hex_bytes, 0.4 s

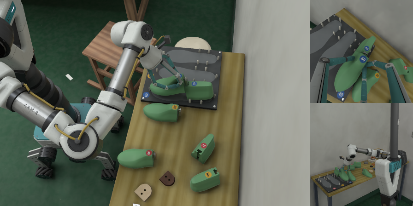R 10 921 637, 54 84 -8, -8 -5 -100, 28, tips 0 -30 196, 1 15 194, -6 15 192. Base. Camera 1025, -7 86 51, 100 8 0

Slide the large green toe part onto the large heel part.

81A8037E980E7BC7ECECC800800800800800800800800800800800800
